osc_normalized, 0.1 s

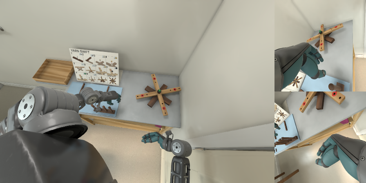R 252 80 172, -87 36 -33, 46 37 -80, 10, tips 15 34 125, 21 59 125, 4 59 125, -12 60 122. L 196 387 173, 0 0 -100, -100 -5 0, 29, tips 15 -25 124, 24 -69 126, 6 -69 126, -10 -40 66. Base. Head 61 62. Camera 191 57 879, 23 41 -88, 87 -49 0

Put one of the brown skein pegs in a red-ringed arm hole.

[0.000, 0.000, 0.000, 0.000, 0.000, 0.000, 0.79, 0.000, 0.000, 0.000, 0.000, 0.000, 0.000, 0.000, 0.000, 0.000, 0.000, 0.000, 0.000, -0.083, 0.015, -0.025, 0.003, -0.003, -0.007, 0.40, 0.000, 0.000, 0.000, 0.000, 0.000, 0.000, 0.000, 0.000, 0.000, 0.000, 0.000, 0.000, 0.000, 0.000, 0.000, 0.000, 0.000]
